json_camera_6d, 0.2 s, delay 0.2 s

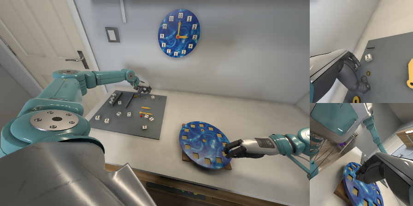R 294 205 407, -40 63 66, -90 -42 -14, 0, tips 15 41 124, 21 51 126, 4 49 125. L -74 -56 780, 0 76 65, -75 43 -50, 22, tips 16 -21 106, 17 -73 108, 6 -44 74. Base. Head 47 41. Camera 502, 0 -76 -66
{"right": {"position": [0.294, 0.205, 0.407], "rotation": [-0.195, 0.646, -0.738, -0.895, -0.425, -0.135], "gripper": 0.000, "thumb": [0.015, 0.041, 0.124], "index": [0.021, 0.051, 0.126], "middle": [0.004, 0.049, 0.125]}, "left": {"position": [-0.074, -0.056, 0.780], "rotation": [0.659, 0.493, -0.568, -0.752, 0.431, -0.498], "gripper": 0.022, "thumb": [0.016, -0.021, 0.106], "index": [0.017, -0.073, 0.108], "middle": [0.006, -0.044, 0.074]}, "base": [0.000, 0.000, 0.000], "head": [0.819, 0.715]}

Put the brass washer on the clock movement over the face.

{"right": {"position": [0.294, 0.205, 0.406], "rotation": [-0.195, 0.645, -0.739, -0.895, -0.425, -0.135], "gripper": 0.000, "thumb": [0.015, 0.044, 0.123], "index": [0.021, 0.048, 0.125], "middle": [0.004, 0.048, 0.125]}, "left": {"position": [-0.073, -0.045, 0.789], "rotation": [0.659, 0.493, -0.569, -0.752, 0.431, -0.498], "gripper": 0.015, "thumb": [0.017, -0.026, 0.106], "index": [0.017, -0.068, 0.108], "middle": [0.006, -0.044, 0.074]}, "base": [0.000, 0.000, 0.000], "head": [0.818, 0.715]}
